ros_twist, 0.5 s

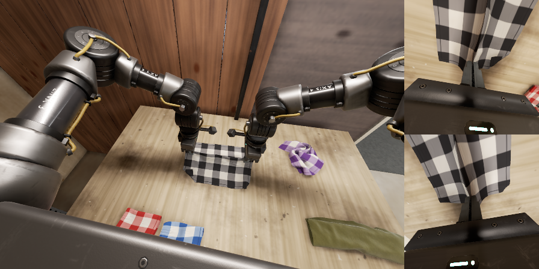R 480 -106 890, 0 0 -100, 100 1 0, 2. L 477 126 890, 0 0 -100, -100 -2 0, 2. Base. Camera 126 14 1447, 63 12 -77, 18 -98 0

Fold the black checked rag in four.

right_twist: {linear: {x: 0.002, y: -0.021, z: 0.094}, angular: {x: -0.01, y: -0.01, z: -0.13}}
right_gripper: {position: 0.000}
left_twist: {linear: {x: 0.031, y: -0.021, z: 0.094}, angular: {x: 0.00, y: 0.00, z: -0.12}}
left_gripper: {position: 0.000}
cmd_vel: {linear: {x: 0.000, y: 0.000}, angular: {z: 0.000}}
